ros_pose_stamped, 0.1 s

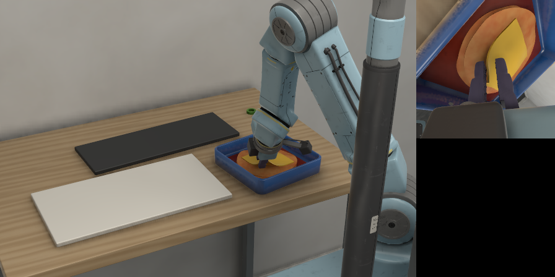R 463 42 43, 47 -15 -87, 82 -27 50, 13. Camera -763 842 888, 78 -41 -47, -47 -88 -1
pose: {position: {x: 0.4635, y: 0.0421, z: 0.0432}, orientation: {x: 0.782, y: 0.567, z: 0.151, w: 0.209}}
gripper: {position: 0.0128}

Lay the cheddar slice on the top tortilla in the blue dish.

pose: {position: {x: 0.4636, y: 0.0422, z: 0.0435}, orientation: {x: 0.782, y: 0.568, z: 0.151, w: 0.208}}
gripper: {position: 0.0377}
